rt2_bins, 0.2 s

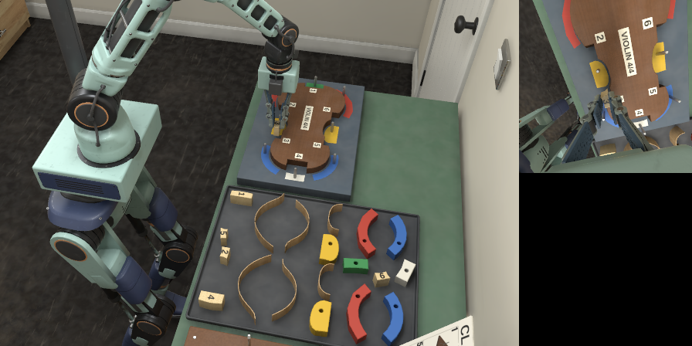R 397 247 104, 0 0 -100, 100 0 0, 16. Base. Camera 578 -859 1150, -14 65 -75, 98 20 0

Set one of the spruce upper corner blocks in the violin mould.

0 130 128 127 128 128 130 241 128 128 128
